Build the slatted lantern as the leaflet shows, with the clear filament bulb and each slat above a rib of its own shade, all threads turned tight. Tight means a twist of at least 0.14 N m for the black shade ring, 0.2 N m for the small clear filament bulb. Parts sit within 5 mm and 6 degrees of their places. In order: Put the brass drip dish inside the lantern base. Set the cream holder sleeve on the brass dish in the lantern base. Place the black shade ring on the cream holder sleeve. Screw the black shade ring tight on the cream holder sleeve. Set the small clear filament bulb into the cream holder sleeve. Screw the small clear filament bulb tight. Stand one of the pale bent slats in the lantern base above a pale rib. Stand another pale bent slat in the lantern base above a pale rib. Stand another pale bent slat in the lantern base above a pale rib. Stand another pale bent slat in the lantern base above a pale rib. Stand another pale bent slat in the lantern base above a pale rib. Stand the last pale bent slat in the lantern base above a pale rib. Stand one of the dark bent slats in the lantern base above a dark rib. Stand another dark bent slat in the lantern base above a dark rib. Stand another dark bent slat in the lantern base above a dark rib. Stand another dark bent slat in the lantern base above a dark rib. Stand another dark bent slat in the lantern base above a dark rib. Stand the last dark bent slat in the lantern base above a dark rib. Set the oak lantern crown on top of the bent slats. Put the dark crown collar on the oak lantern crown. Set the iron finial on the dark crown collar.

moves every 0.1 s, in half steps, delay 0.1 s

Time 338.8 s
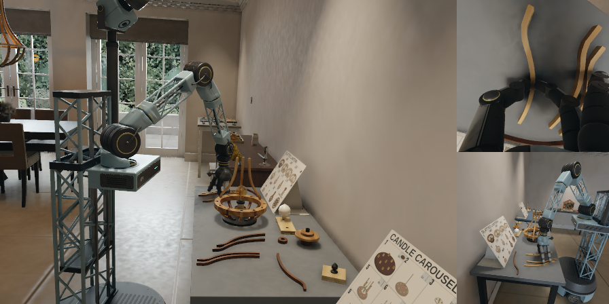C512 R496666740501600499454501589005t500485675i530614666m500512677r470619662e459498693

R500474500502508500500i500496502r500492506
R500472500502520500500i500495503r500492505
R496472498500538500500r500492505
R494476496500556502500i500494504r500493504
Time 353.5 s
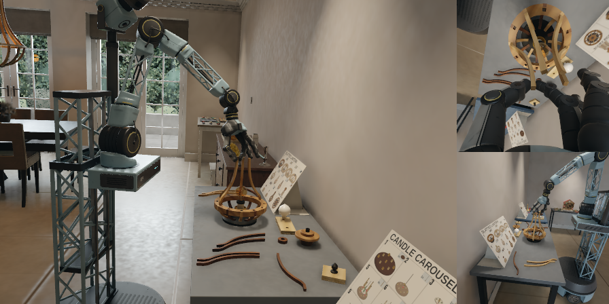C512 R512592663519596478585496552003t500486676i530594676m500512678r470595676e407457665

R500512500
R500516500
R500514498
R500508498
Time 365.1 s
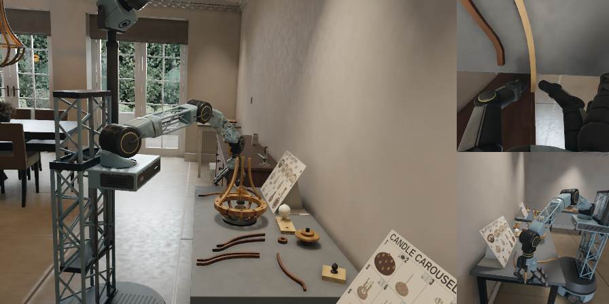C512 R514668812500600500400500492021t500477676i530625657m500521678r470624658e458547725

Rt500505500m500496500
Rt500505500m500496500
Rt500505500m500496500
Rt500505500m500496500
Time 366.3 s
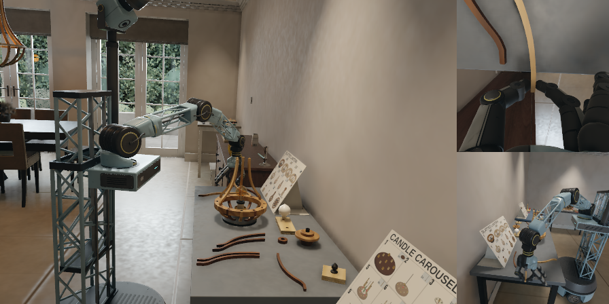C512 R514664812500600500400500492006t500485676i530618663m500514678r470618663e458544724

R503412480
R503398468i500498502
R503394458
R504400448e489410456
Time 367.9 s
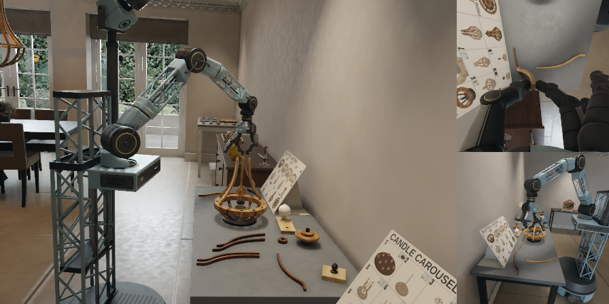C512 R526601753501600501400501503006t500485676i530612666m500514678r470613666e451482680

R538456381498518502500
R536456379498518500500
R532458379498518500500
R528460375498520500500
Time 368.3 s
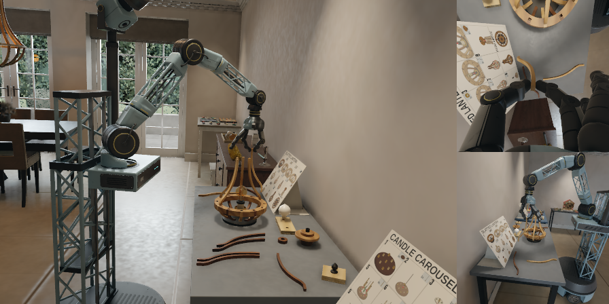C512 R535592728501600501401500516006t500485676i530612666m500514678r470613666e449474666

R524464375498520500500e479472453
R518466373500520500500e477472455
R514466372500518500500
R508470370498518500500
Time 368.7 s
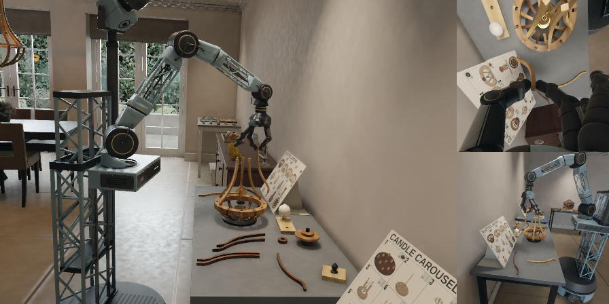C512 R540584702501600501405501530006t500485676i530612666m500514678r470613666e444468655

R498476370498518502500
R488484374500518500500
R476496379500518500500
R467510403498516500500
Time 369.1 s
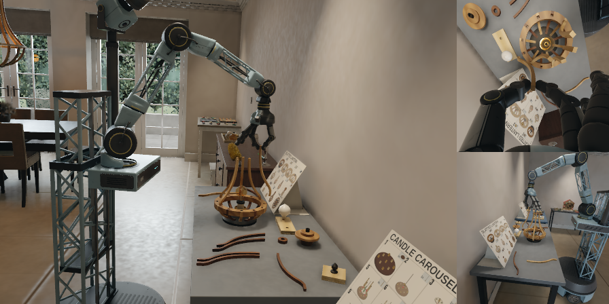C512 R540579674501600501409500542006t500485676i530612666m500514678r470613666e438463644

R464522441498510502500
R469526475498506502500
R482522493
R490512500
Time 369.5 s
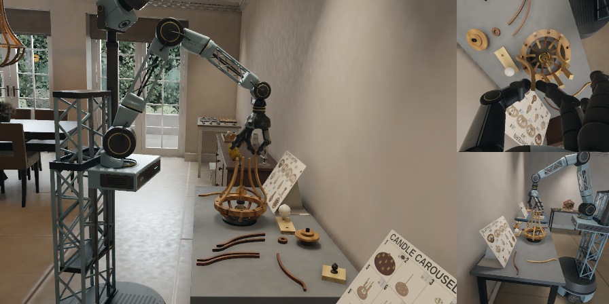C512 R533582660500600501413500550006t500485676i530612666m500514678r470613666e432460639

R496506502
hold
hold
hold
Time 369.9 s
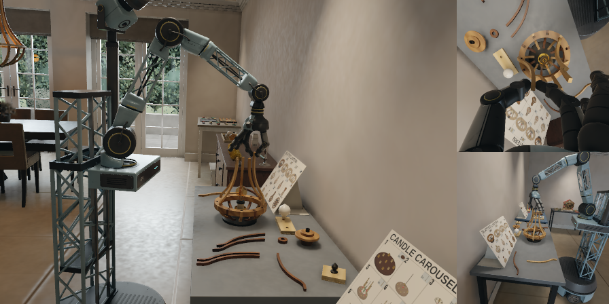C512 R532584660500600500413500550006t500485676i530612666m500514678r470613666e432460639

R494504502502500498500t500505498i500501500m500493498
R488508506t500509496i500497502m500487495r500498502
R482512509504500498500t500512495i500492505m500482493r500496503
R480514513i500492505r500493504
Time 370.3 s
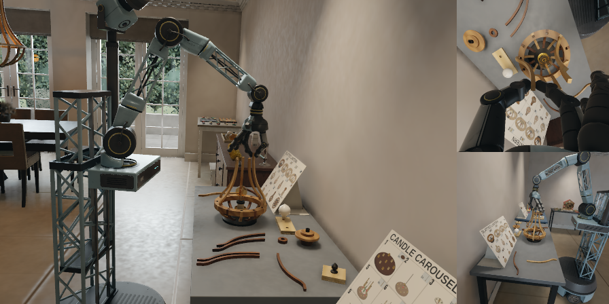C512 R531585661501600501413500550005t500485675i530613666m500513677r470612666e432459639

R484512508504500500500i500492505r500492505
R490510506i500492505m500483492r500492505
R494506502i500493504r500493504e496500508
Rr500492504
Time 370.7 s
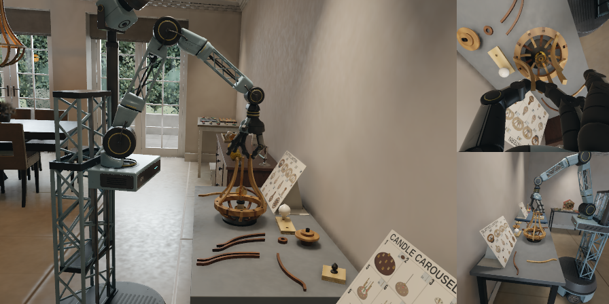C512 R528588663502600503413500550003t500486675i530603673m500513678r470604671e430459639

R498500502r500493504
hold
Ri500498501
R500500500
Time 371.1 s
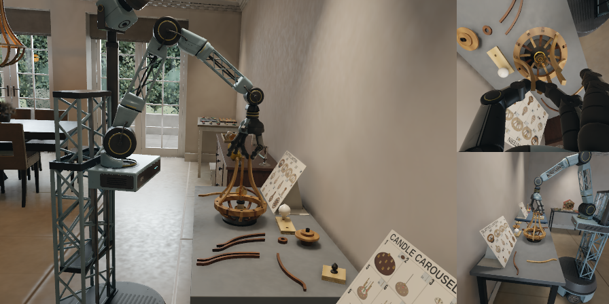C512 R527588663501600503413499550003t500486675i530599675m500513677r470596676e430459640

hold
hold
R498500500502500500500
hold
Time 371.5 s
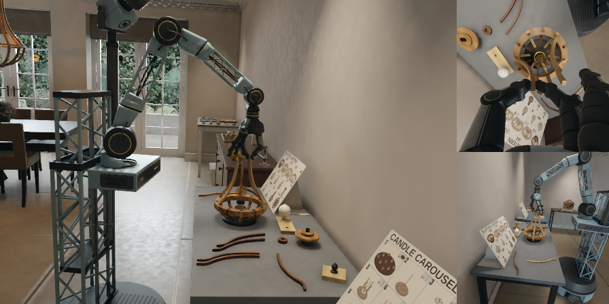C512 R527588663501600504413499550003t500486675i530597676m500513677r470595676e430459640

R500500498502500500500
hold
hold
hold
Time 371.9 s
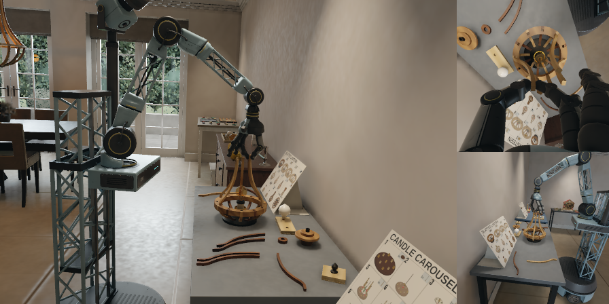C512 R527589663501600505413499550003t500486675i530597676m500513677r470595676e430459639

R500502500
R500506500
R500508500
R500508500
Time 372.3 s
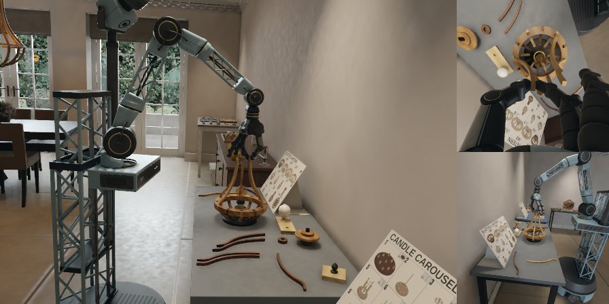C512 R527589663501600505413499550003t500486675i530597676m500513677r470595676e430459640

R498508500
R498508500
R500506500
hold
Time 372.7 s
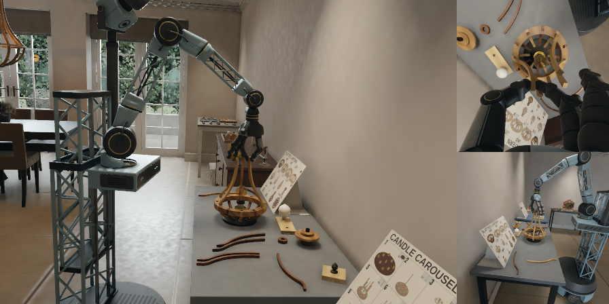C512 R527591663501600505413499550003t500486675i530597676m500513677r470595676e431459640

hold
hold
R500504498
R500512498
R500514500
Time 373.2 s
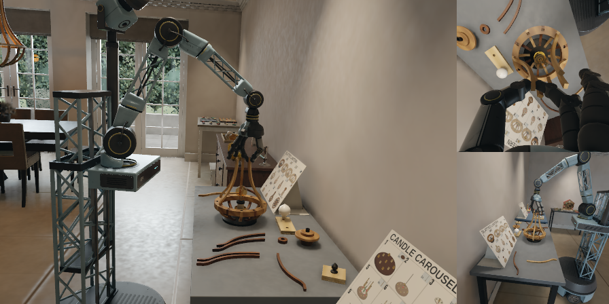C512 R527592663501600505413499550003t500486675i530597676m500513677r470595676e432459640

R500514500
hold
hold
hold
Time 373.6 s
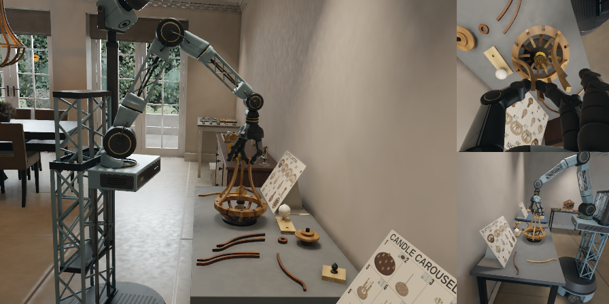C512 R527594663501600505413499550003t500486675i530597676m500513677r470595676e433460640

R498502500t500508497m500487495
Rt500503499m500495498
Rt500499500m500501500
hold
Rt500499500
Rt500499500m500500499
Rt500497500m500502500
Rt500493500i500509495m500505500r500510495
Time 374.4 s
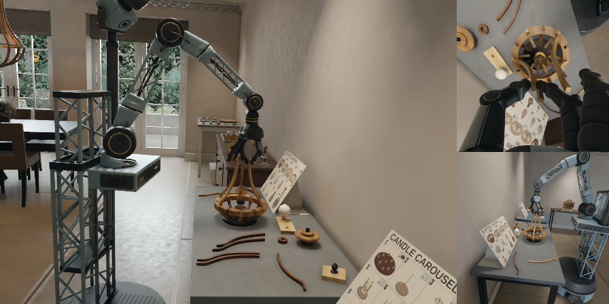C512 R527595663501600505413499550007t500484676i530597676m500515678r470595676e433460640

R500498500t500497500i500515491m500502500r500516491
R500488500t500498500i500519488m500501500r500517490
R500476500i500516489r500515490
R500464502i500513490r500514490
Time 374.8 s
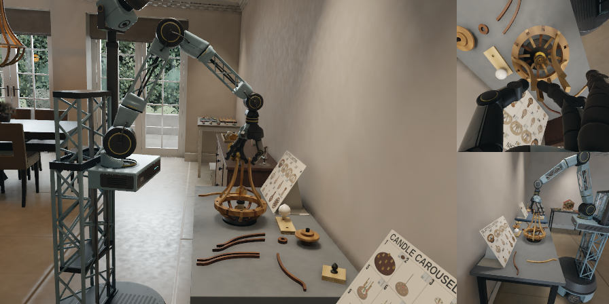C512 R527594663501600505413499550015t500480676i530607670m500518678r470606671e432460640

R498456508i500508493r500511491
R489456532500504500500i500505495
R476462563500510500500
R465480593498516500500r500502498
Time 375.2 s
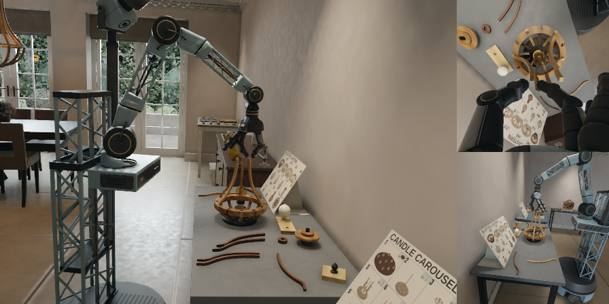C512 R526585665502600505414499551015t500480676i530622658m500518678r470623659e428458639

R459500611498518500500i500501499
R458522617500518500500
R458534617500518502500i500501500
R457546611500520502500
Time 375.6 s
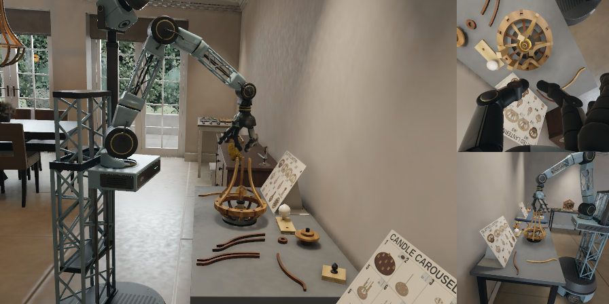C512 R518585687502600504421500561015t500480676i530624657m500518678r470624657e425457645

R459556609500520500500e516518558
R459564603500520500500e518522563
R461568601500520500500
R465574595500518502500
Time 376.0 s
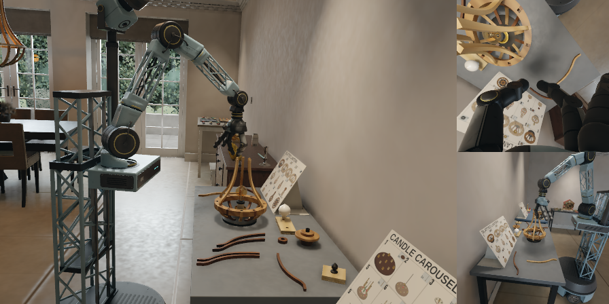C512 R509596710502600502431500572015t500480676i530625657m500518678r470624657e428461657

R465580593500518502500
R465584591500518500500
R467586587500518500500
R469590583502518500500
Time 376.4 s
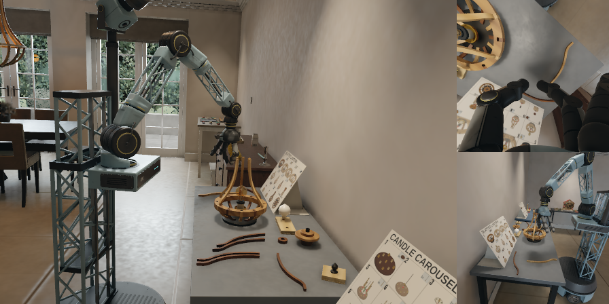C512 R502613730501600500442500581015t500480676i530625657m500518678r470624657e434469672

R470594581502518500500e517554584
R470596579502516500500e513560588
R470598575500516500500
R474598569500514500500
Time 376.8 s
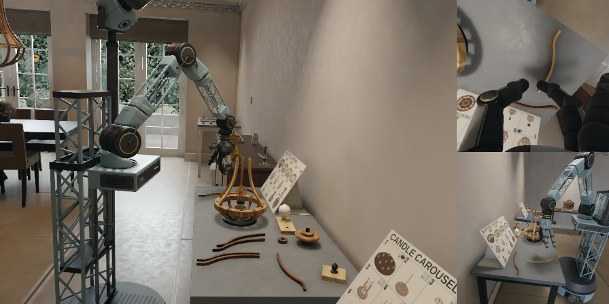C512 R495632748501600500453500588015t500480676i530625657m500518678r470624657e438481690

R478596561502512500500
R483578547502510500500
R491554530502508500500
R494530516
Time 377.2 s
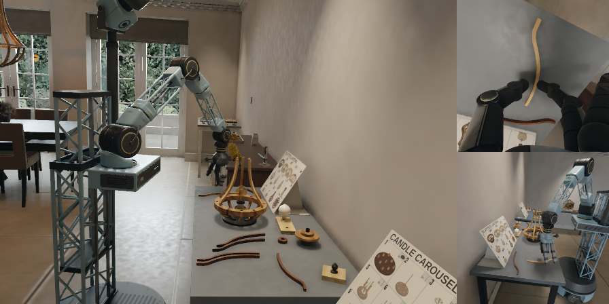C512 R490652761500600499462501592015t500480676i530625657m500518678r470624657e441494705

R498516506
R500508502
hold
hold
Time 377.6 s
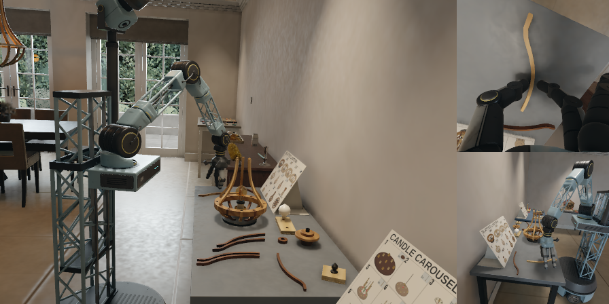C512 R490657763500600500463500593015t500480676i530625657m500518678r470624657e442498708

R500500498
hold
hold
R498510500500498500500
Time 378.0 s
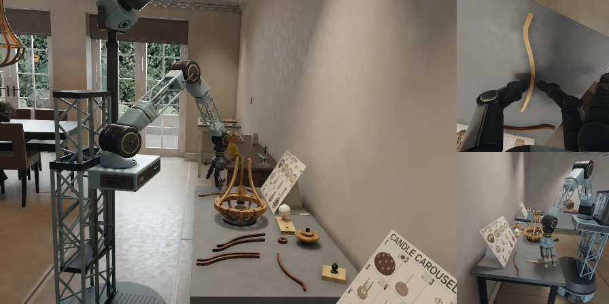C512 R490657763500600500463500593015t500480676i530625657m500518678r470624657e442498708

R496522498
R496532498500498500500
R498536498
R500530500
